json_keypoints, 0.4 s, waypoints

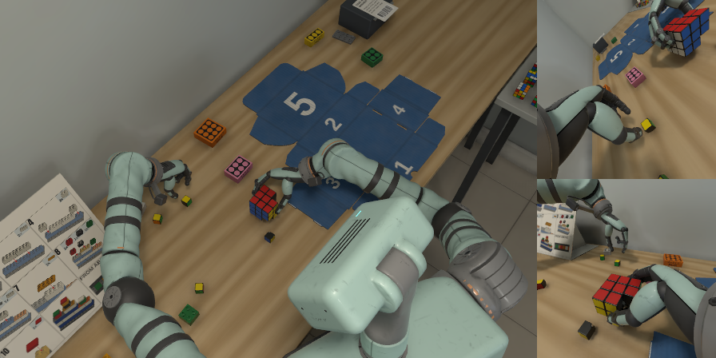R 526 -62 59, -27 65 -71, 92 38 0, 50, tips 12 8 105, 20 70 105, 6 71 105. L 660 99 61, -9 -5 -99, -43 90 0, 18, tips 13 -18 104, 13 -61 105, 5 -37 62. Base. Camera -49 247 1185, 47 -26 -84, -49 -87 -1
{"right": {"points": [558.1, -140.3, 143.6, 493.6, -75.5, 58.5, 557.9, -48.7, 58.7], "thumb": [12.2, 8.3, 104.6], "index": [20.4, 70.5, 105.4], "middle": [5.6, 70.7, 105.3]}, "left": {"points": [671.6, 104.1, 180.1, 652.1, 115.6, 60.7, 668.6, 81.5, 60.8], "thumb": [13.1, -18.2, 104.1], "index": [13.0, -60.7, 105.4], "middle": [5.3, -36.5, 62.0]}, "base": [0.0, 0.0, 0.000]}

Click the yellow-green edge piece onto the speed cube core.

{"right": {"points": [554.7, -138.7, 139.2, 496.7, -70.6, 54.6, 547.6, -49.6, 54.5], "thumb": [16.2, 42.1, 96.6], "index": [18.7, 54.1, 103.4], "middle": [4.9, 51.8, 100.3]}, "left": {"points": [669.3, 103.4, 173.2, 649.7, 115.0, 53.8, 666.3, 80.6, 53.9], "thumb": [13.0, -17.5, 104.1], "index": [12.9, -60.1, 105.1], "middle": [5.3, -36.9, 61.6]}, "base": [0.0, -0.1, 0.000]}
